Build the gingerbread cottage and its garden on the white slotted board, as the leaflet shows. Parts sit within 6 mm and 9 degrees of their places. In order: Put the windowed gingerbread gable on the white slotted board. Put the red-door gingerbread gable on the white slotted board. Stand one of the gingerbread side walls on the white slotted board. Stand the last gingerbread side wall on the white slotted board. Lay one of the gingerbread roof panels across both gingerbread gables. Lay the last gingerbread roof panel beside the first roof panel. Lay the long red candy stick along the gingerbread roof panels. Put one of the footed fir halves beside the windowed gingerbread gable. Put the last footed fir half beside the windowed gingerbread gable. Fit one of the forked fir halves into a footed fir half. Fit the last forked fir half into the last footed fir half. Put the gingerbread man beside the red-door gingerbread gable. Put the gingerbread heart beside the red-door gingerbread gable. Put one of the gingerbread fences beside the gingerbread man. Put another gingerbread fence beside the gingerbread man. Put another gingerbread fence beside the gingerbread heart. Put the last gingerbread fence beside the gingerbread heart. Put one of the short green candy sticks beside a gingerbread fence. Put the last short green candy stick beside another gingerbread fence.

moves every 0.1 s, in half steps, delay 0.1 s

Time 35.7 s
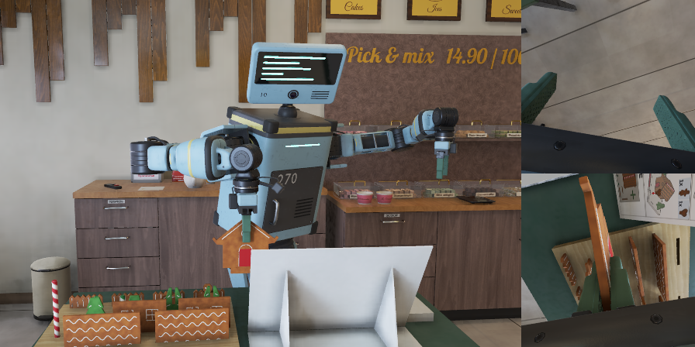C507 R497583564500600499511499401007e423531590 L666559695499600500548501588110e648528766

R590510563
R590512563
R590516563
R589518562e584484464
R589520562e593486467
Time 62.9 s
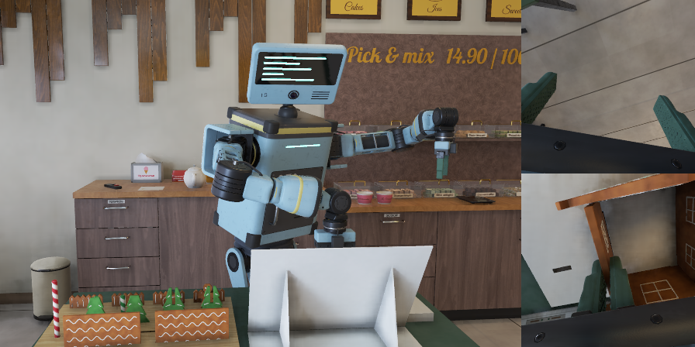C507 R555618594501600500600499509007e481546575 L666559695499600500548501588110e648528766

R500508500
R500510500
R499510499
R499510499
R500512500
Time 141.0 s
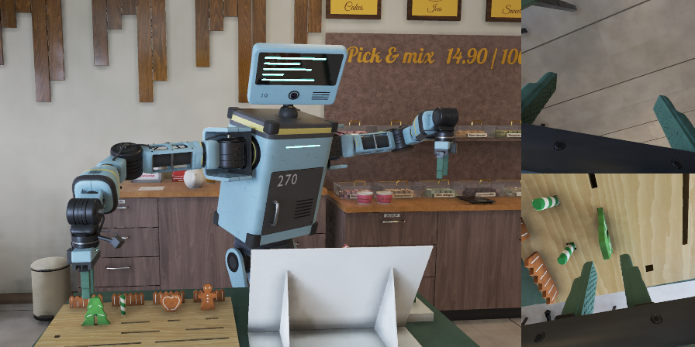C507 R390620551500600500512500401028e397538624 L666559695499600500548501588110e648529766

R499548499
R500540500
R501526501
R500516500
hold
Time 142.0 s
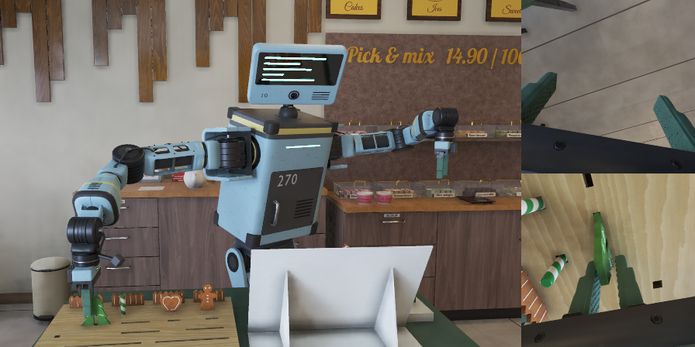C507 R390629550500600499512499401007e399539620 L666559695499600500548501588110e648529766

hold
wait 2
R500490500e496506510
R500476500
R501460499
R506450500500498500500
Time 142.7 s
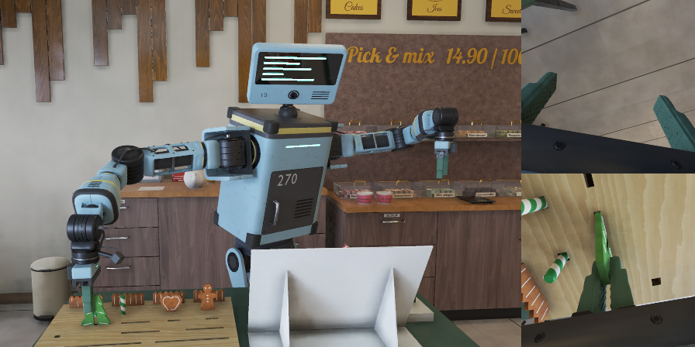C507 R390626550500600500512499401007e398539622 L666559695499600500548501588110e648528766

R528450506500496500500
R556458513500492500500
R579464516500484500500e491492525
R594468518500474500500e494494517
R601470519500468500500e497494508
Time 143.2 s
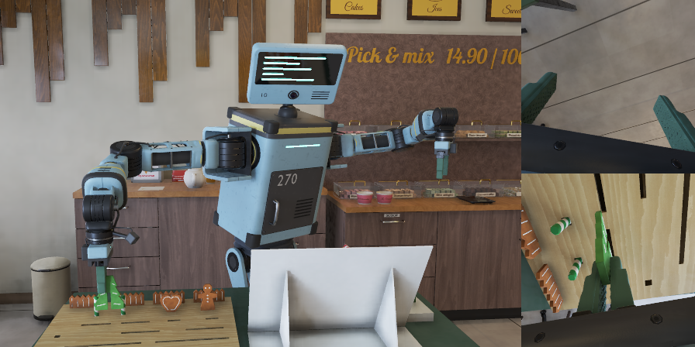C507 R404614553500600499522499403007e395536628 L666559695499600500548501588110e648529766

R603472521500466500500e499494501
R604476522501464499500e503496492
R604476519501464499500e506498483
R604480519501464499500e509500478
R607480519501462499500e512500469
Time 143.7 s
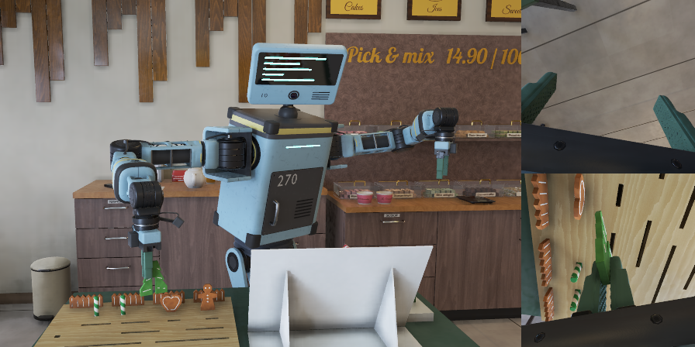C507 R432606559500600499553499415007e396535626 L666559695499600500548501588110e648529766

R606482521501464499500e516500462
R606480521500464500500e521500455
R603484521500464500500e525504451
R604482519501464499500
R606486521501464499500
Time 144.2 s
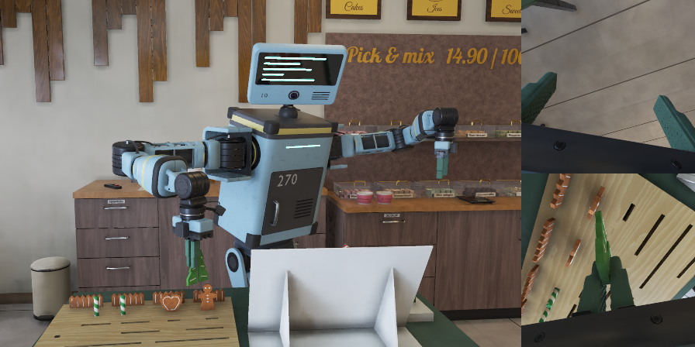C507 R462601565500600499579499439007e403535612 L666559695499600500548501588110e648529766

R604486519500464500500
R604486519500464500500
R606486521501466499500
R608488521501464499500
R604490519500464500500
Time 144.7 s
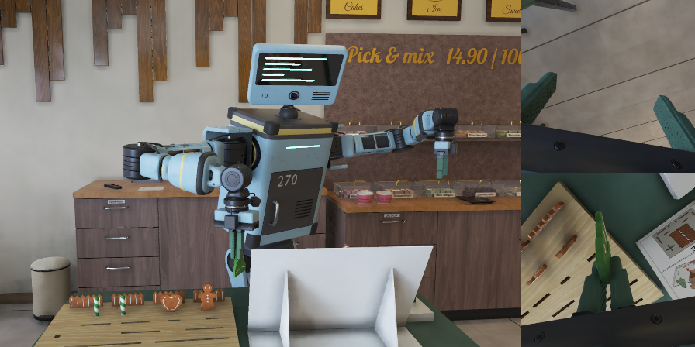C507 R491597571500600500595500469007e419536593 L666559695499600500548501588110e648529766

R604490519500464500500e582494438
R606492521501466499500
R607496519501468499500
R603502521500470500500
R589506518499480499500
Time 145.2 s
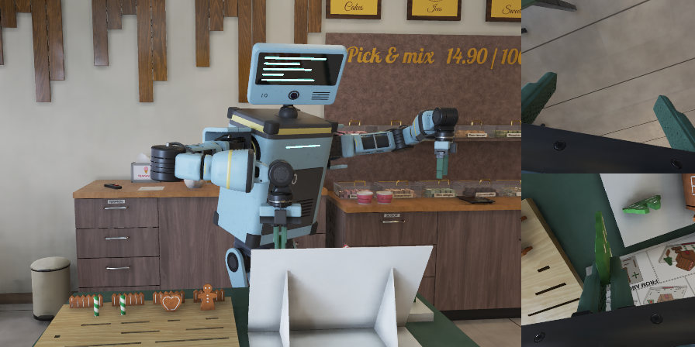C507 R520595577500600500600500502007e445535578 L666559695499600500548501588110e648529766

R575514514499490499500
R542522509500496500500
R517524503
R501514499
hold
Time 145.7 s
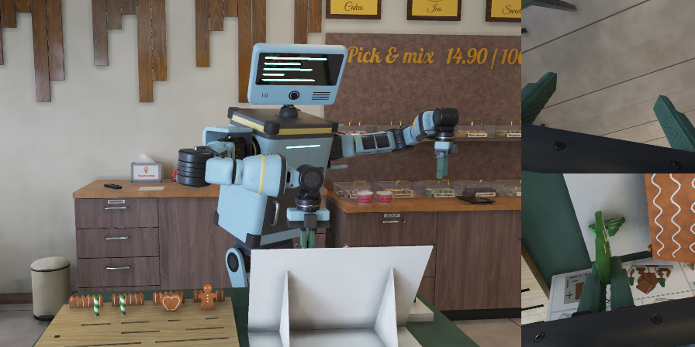C507 R534600580500600500600500509007e456538575 L666559695499600500548501588110e648529766

hold
R500500500
R500502500
R500510500
R500522500500498500500
R500536500e503506500
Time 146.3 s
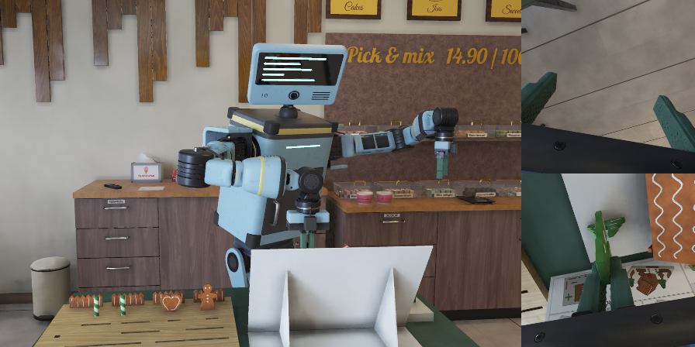C507 R534602580500600500600500509007e456539575 L666559695499600500548501588110e648529766

R500544500
R500540500
R499532501
R500518500
hold
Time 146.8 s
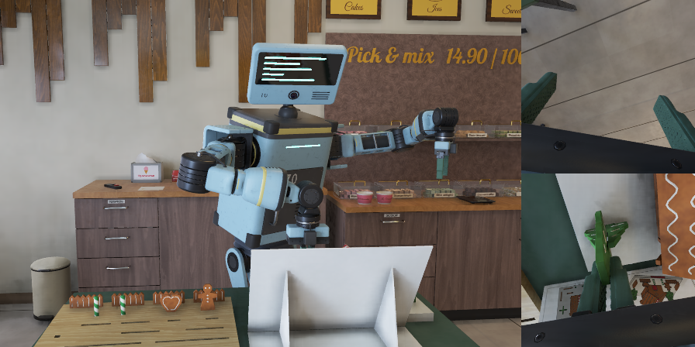C507 R534612580500600500599500510007e457541575 L666559695499600500548501588110e648529766

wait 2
R500500500
R500504500
R500506500
R500508500
R500508500
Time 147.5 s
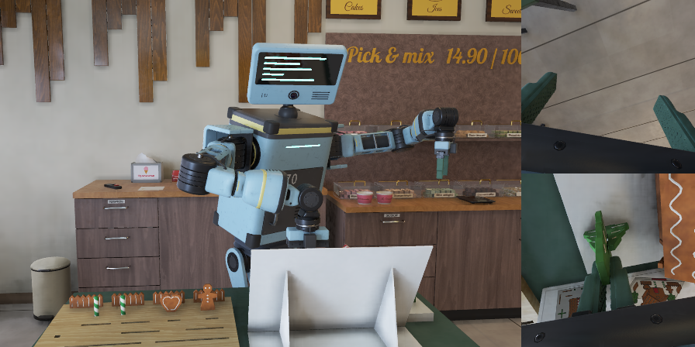C507 R534613580500600500600500510007e457542575 L666559695499600500548501588110e648529766

R500510500
R500512500
R500512500
R500510500
R500510500
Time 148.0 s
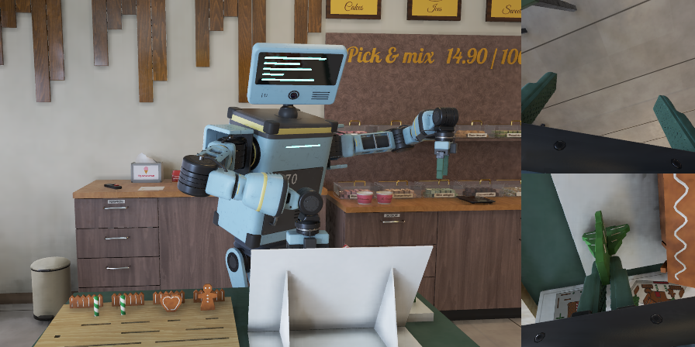C507 R534616580500600500599500510007e458543575 L666559695499600500548501588110e648529766

R500512500
R500512500
R500512500
R500510500
R500510500
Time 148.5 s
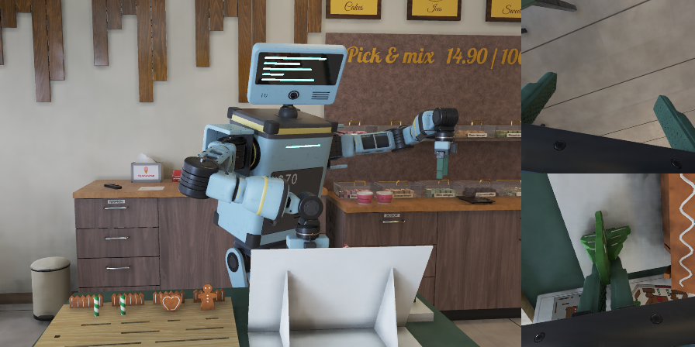C507 R534619580500600500600500510007e458544575 L666559695499600500548501588110e648529766

R500512500
R500512500
R500510500
R500510500
R500512500
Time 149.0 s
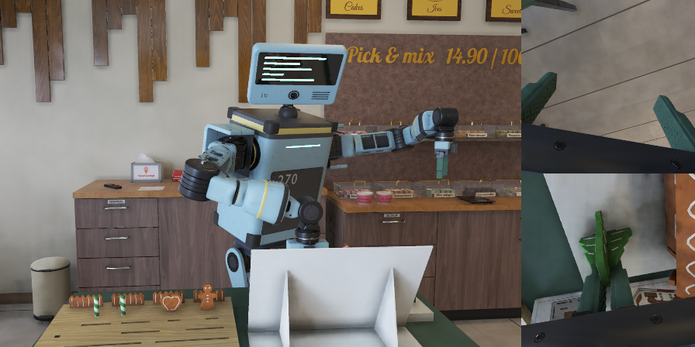C507 R534622580500600500600500510007e459546575 L666559695499600500548501588110e648529766

R500512500
R500510500
R500508500499500499509
hold
hold
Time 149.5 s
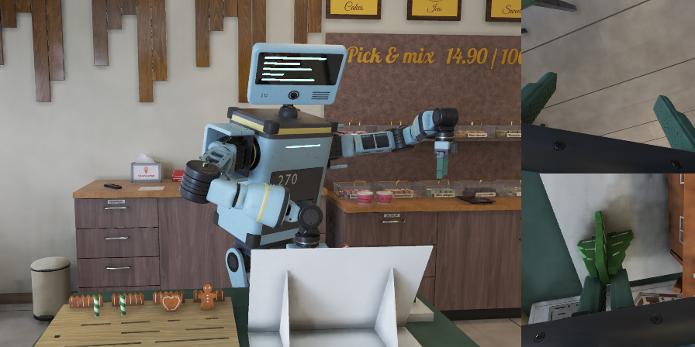C507 R534625580501600499599499510015e459547576 L666559695499600500548501588110e648529766

hold
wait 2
R500488500
R500472500
R500450500
R499434501500502500500
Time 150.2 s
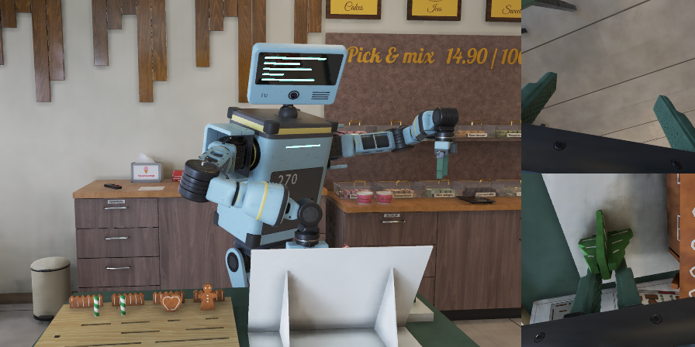C507 R534620580501600499599499510016e458545576 L666559695499600500548501588110e648529766

R486436500500506500500e479468501
R470448498501512501500
R456466498501522501500
R451478497500530500500
R448486497500534500500
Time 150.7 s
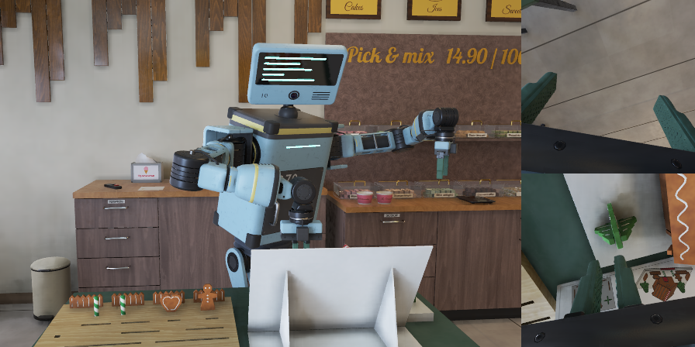C507 R526607579501600499600499497016e448539578 L666559695499600500548501588110e648529766

R448490497500536500500
R449494499500536500500
R448496497500536500512
R448496497501536501500
R446498499501536501500
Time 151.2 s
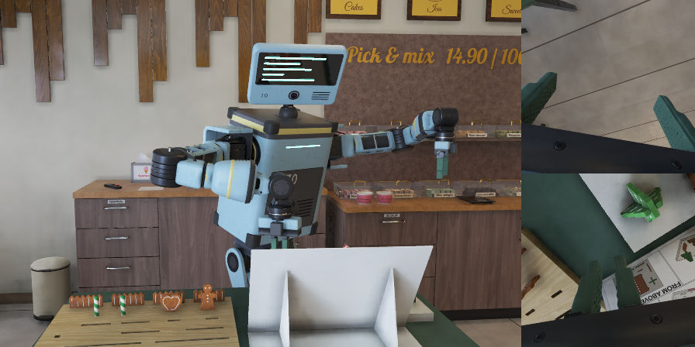C507 R512604578501600499593499463028e433538584 L666559695499600500548501588110e648529766

R446498499500536500500
R448500497500536500500
R448502497500536500500
R448502497500536500500
R448502497500536500500
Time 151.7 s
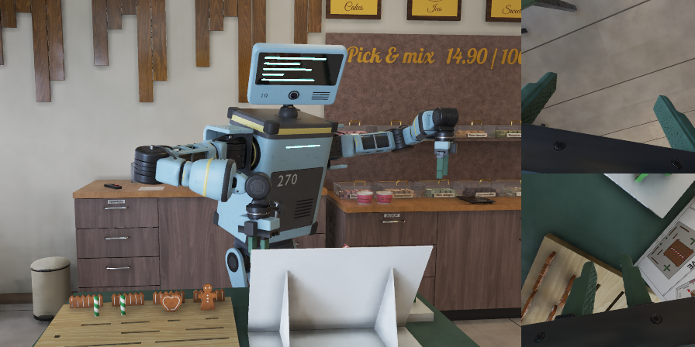C507 R497604578501600499575499433028e420537593 L666559695499600500548501588110e648529766

R446504496500536500500
R445504497500536500500
R448506497500534500500
R448508497500534500500
R448508497501536501500
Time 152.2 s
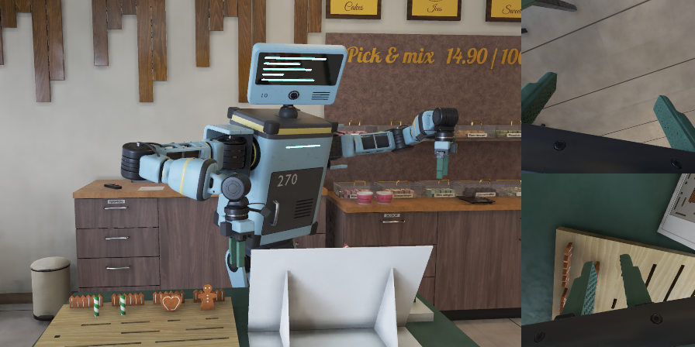C507 R482606577501600499548499412028e409535604 L666559695499600500548501588110e648529766

R449510499501536501500e472502538
R448514497500536500500
R448522497500532500500
R451528497500526500500
R466530499500516500500
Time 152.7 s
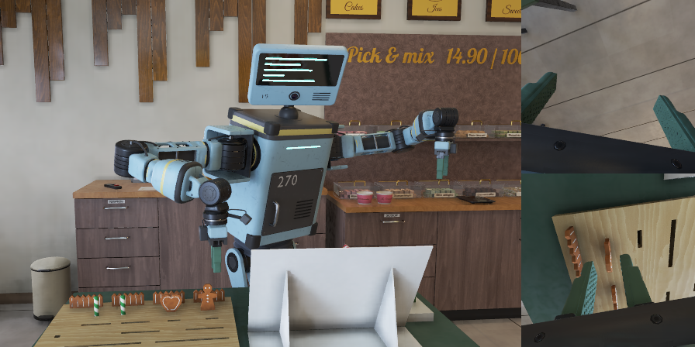C507 R468610576501600500517500402028e402534614 L666559695499600500548501588110e648529766

R484526498
R496516498
hold
hold
hold
R500512500
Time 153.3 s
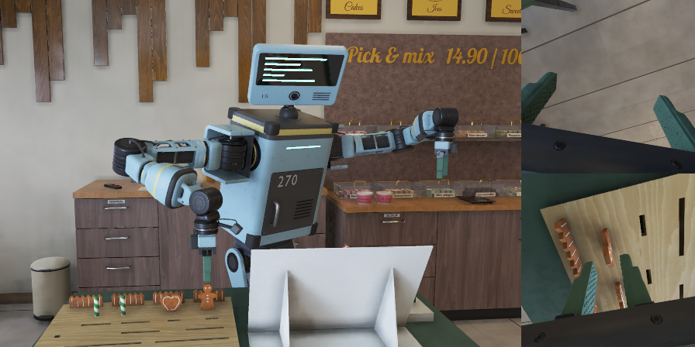C507 R464615576501600500513500401028e402534615 L666559695499600500548501588110e648529766

R500526500
R500540500
R500548500
R500538500
R500520500
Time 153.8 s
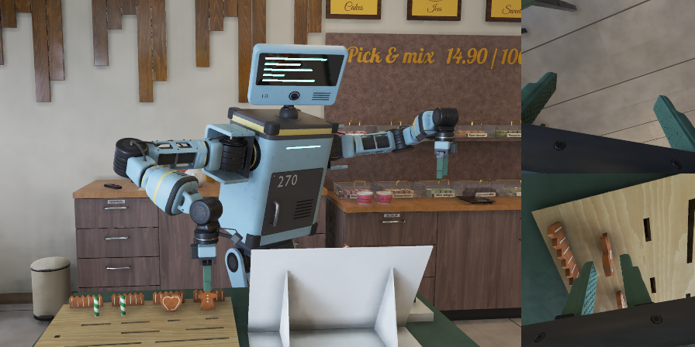C507 R464624576501600500513500401028e404534611 L666559695499600500548501588110e648529766

R501508501
hold
hold
R500500500500500500480
hold
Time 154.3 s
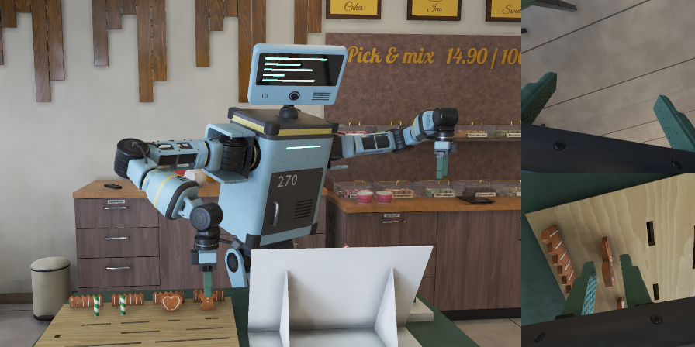C507 R465626576501600500513500401027e404534610 L666559695499600500548501588110e648529766

hold
hold
hold
hold
R500488500
R500474500
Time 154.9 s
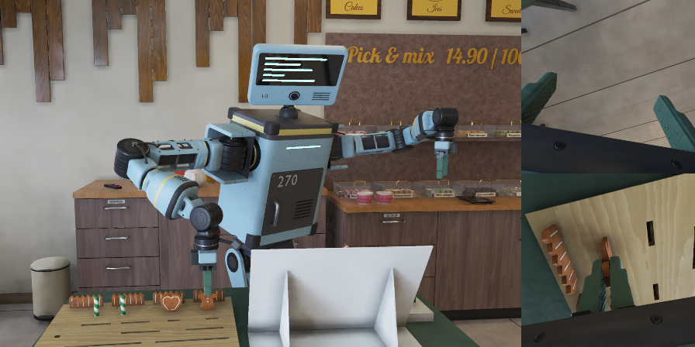C507 R464625576501600500513500401007e404534611 L666559695499600500548501588110e648529766

R500462500
R504454502e488500517
R527458505e501510499
R554464507e518508472
R577470515
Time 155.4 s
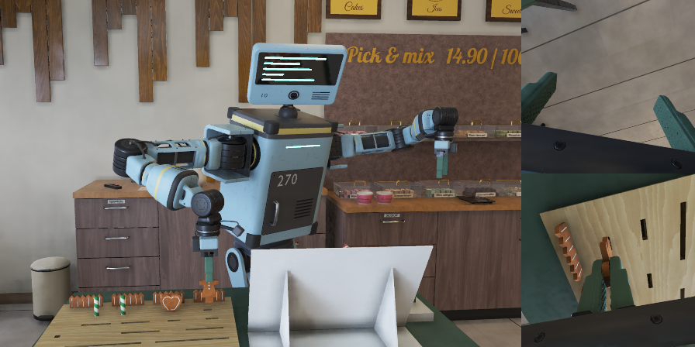C507 R468615577501600500513500401007e404535611 L666559695499600500548501588110e648529766

R594464518
R597472524
R600470526
R598470531500502500500
R597472535
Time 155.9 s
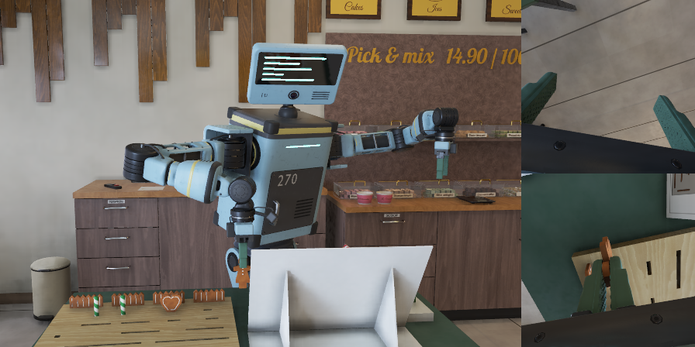C507 R494606583501600500513500401007e421537593 L666559695499600500548501588110e648529766

R595472539
R594472543e593496444
R592472550e600490449
R586472556
R581476561500502500500
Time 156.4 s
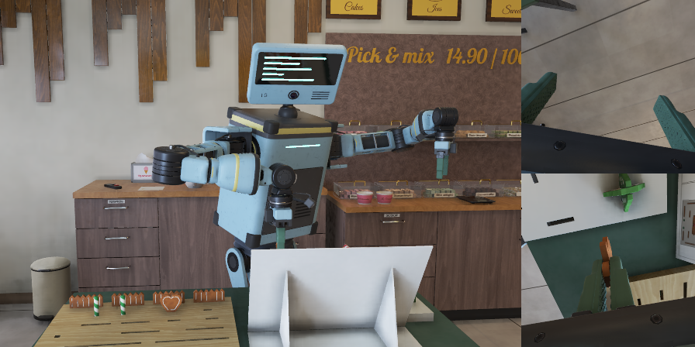C507 R520598595500600499512499401007e447536578 L666559695499600500548501588110e648529766

R580478567
R579484571e615492481
R578490573e618492490
R583498567e620498499
R588508557e616506508
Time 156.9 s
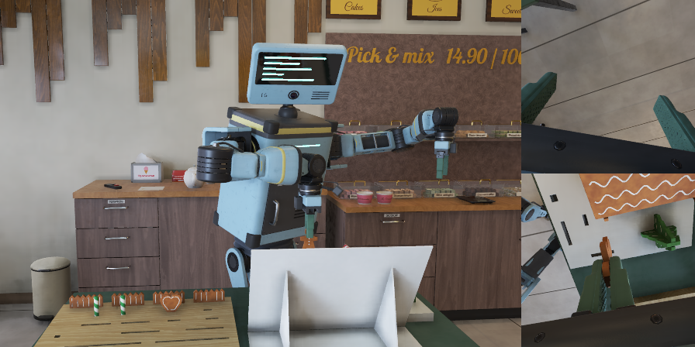C507 R542593615500600499511499401007e480535573 L666559695499600500548501588110e648529766

R594516546501502499500e610510517
R595524536
R597532526
R599536516
R595546509
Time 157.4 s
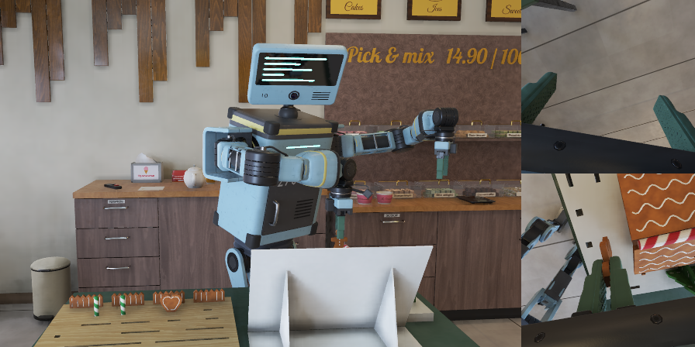C507 R568599626500600500510500400007e508539581 L666559695499600500548501588110e648529766

R590554505
R574564502
R550570500499500499500
R524556496
R507536496
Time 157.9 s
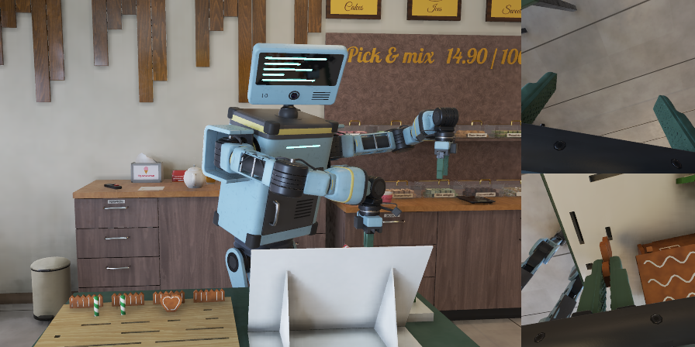C507 R588615628500600500510500400007e521549589 L666559695499600500548501588110e648529766

R500518497
hold
hold
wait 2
R500502500
R500506500
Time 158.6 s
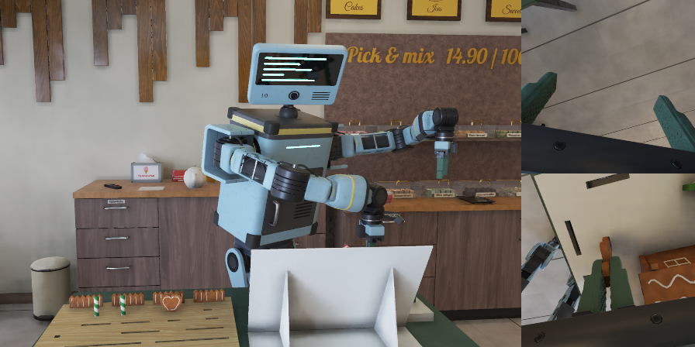C507 R588619627501600500510500400007e521550590 L666559695499600500548501588110e648529766

R500510500
R500510500
R500510500
R500512500
R500512500
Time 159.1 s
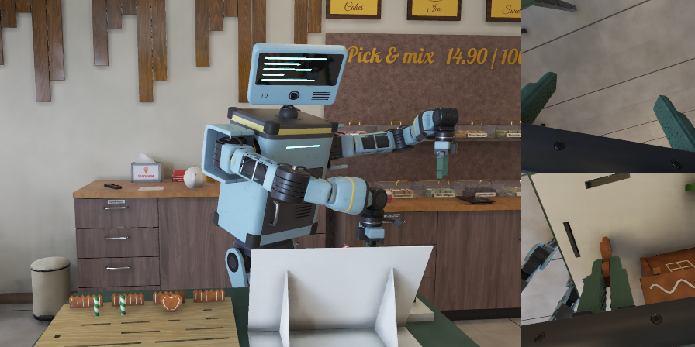C507 R588621627501600500510500400007e521552590 L666559695499600500548501588110e648529766

R500510500
R500510500
R499512501
R499512501500500500509
R500508500
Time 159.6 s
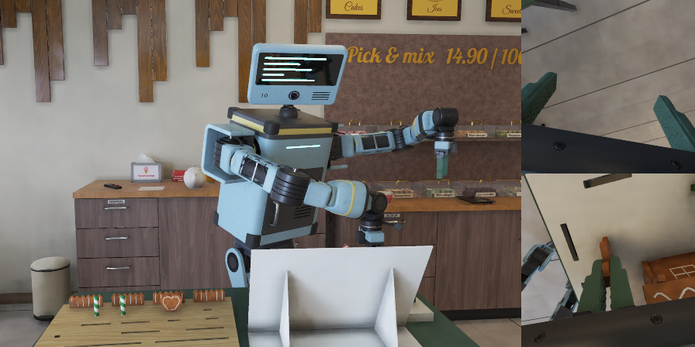C507 R588625627501600500510500400007e521553590 L666559695499600500548501588110e648529766

hold
hold
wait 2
R500486500
R500468500
R501440499
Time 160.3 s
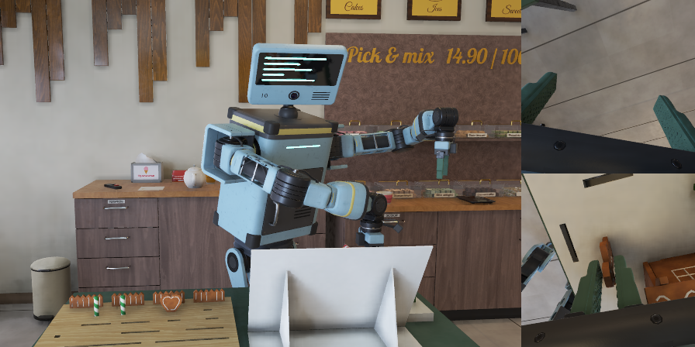C507 R588623627501600500510500400016e521552590 L666559695499600500548501588110e648529766

R497420497
R482410490e481444480
R462416478500500500512
R439432465
R419454456
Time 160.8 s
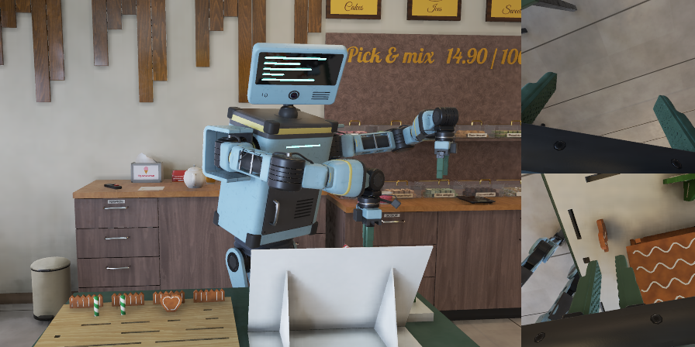C507 R582602624501600500510499400028e512539583 L666559695499600500548501588110e648529766

R411468450
R405480450
R401488451
R402492452
R399498452
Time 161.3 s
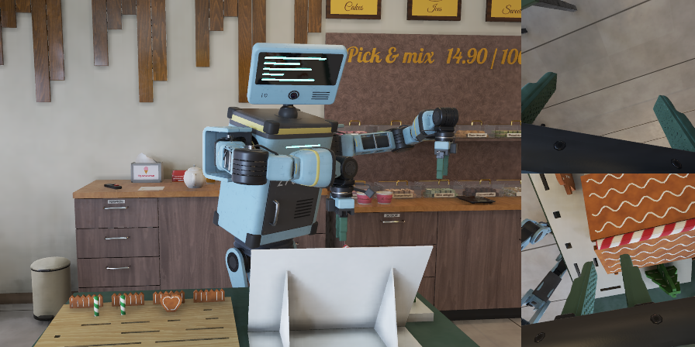C507 R557595610501600500510499400028e484536574 L666559695499600500548501588110e648529766

R399502455500498500500e383492496
R398506457
R399506458
R399508461500500503500
R398512462
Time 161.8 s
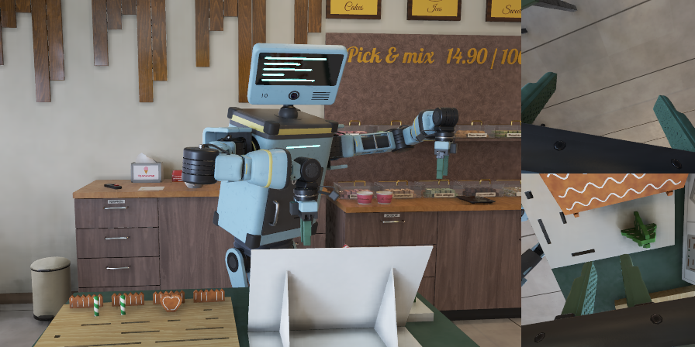C507 R529596597502600499511499401028e450536577 L666559695499600500548501588110e648529766

R395516462
R399516464500498500500
R398516465
R397516468
R397518468
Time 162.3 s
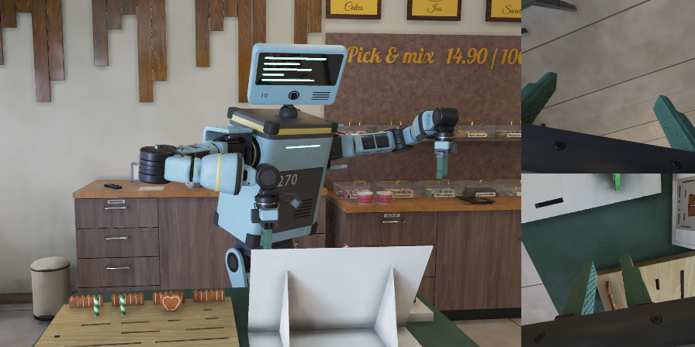C507 R500600587501600499512499401028e420536593 L666559695499600500548501588110e648529766

R396522469
R395524471
R397524474499498501500e443496576
R397526474e452500574
R399528475e460494568
